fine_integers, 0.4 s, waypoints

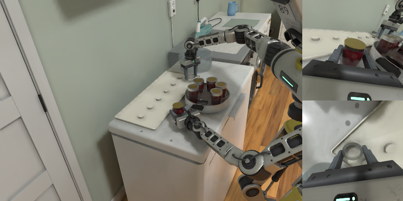R 352 -625 885, 0 0 -100, 88 47 0, 59. L 477 -261 897, 37 -93 -9, -93 -37 0, 59. Base. Camera 566 759 1619, 3 -84 -54, -99 3 -10
35209,-62477,88537,16159,26887,1,5888,47710,-26124,89703,15608,-10570,14261,5910,0,0,0

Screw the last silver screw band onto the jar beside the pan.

37203,-56548,95001,11672,29162,3,4794,47732,-26179,89719,15546,-10661,14229,4703,-2,2,1
